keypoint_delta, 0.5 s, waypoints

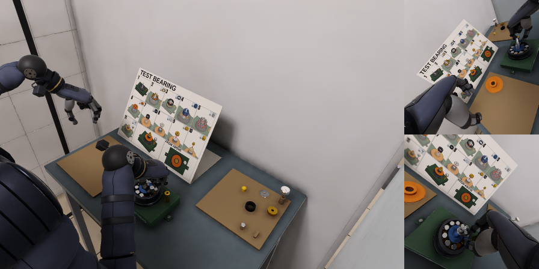R -115 644 553, 0 100 0, 64 0 77, 3, tips 15 33 125, 16 58 126, 6 44 69, -10 41 61, -22 40 55. L -371 554 760, 0 100 0, -94 0 -34, 47, tips 15 -16 125, 24 -78 126, 7 -78 125, -10 -40 66, -21 -39 59. Base. Camera 1568, 4 62 79, 100 -6 0

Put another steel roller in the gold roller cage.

R502504501502500503496500496t501505499i501495499m500500500r500500500l500500500 L500499501495500497504500498t500500500i500501500m499501500r500500500l501500499 B500500500
